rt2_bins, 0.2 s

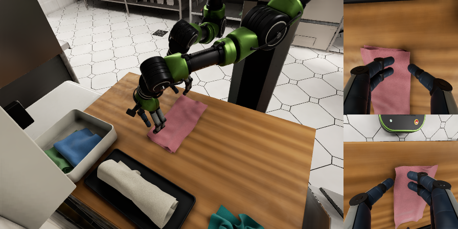R 385 -220 48, 9 26 -96, -8 97 25, 26, tips 0 -22 146, 12 21 147, -12 21 147. L 604 -218 50, 9 11 -99, -17 -98 -12, 26, tips 0 22 146, 12 -21 147, -12 -21 147. Base. Camera 961 110 600, -57 -39 -72, -49 87 -7

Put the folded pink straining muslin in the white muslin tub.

0 134 128 141 121 120 151 190 128 127 128 128 128 128 128 128 128 122 139 142 122 129 143 189 128 129 128 128 127 128 128 127 128 128 128 128
